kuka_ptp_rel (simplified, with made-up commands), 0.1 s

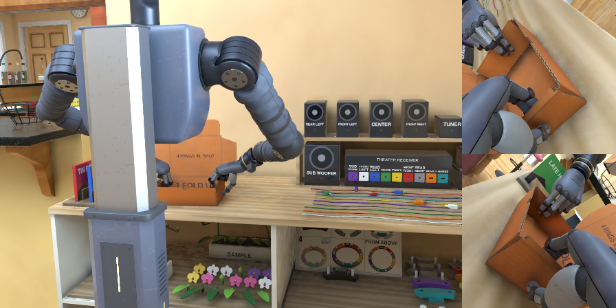R joints 42 18 -51 56 100 -57 -95, 579 -26 41, 19 33 -93, -10 94 31, 21, tips 16 35 122, 24 71 126, 6 71 126, -10 41 62, -22 40 56. L joints 59 45 -86 76 106 -41 -79, 556 203 42, 21 4 -98, -3 100 3, 3, tips 16 -41 121, 23 -60 124, 6 -59 123, -10 -43 56, -22 -42 51. Torso joints 732. Base. Camera -1089 -504 479, 95 25 -17, 25 -97 -3

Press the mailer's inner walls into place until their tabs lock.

R: GRIP(2.1)
R: SET_thumb({thumb_x 0.5, thumb_y 2.3, thumb_z -0.5})
R: SET_index({index_x -0.1, index_y -1.9, index_z -0.8})
R: SET_middle({middle_x 0.2, middle_y -1.9, middle_z -0.3})
L: GRIP(0.0)
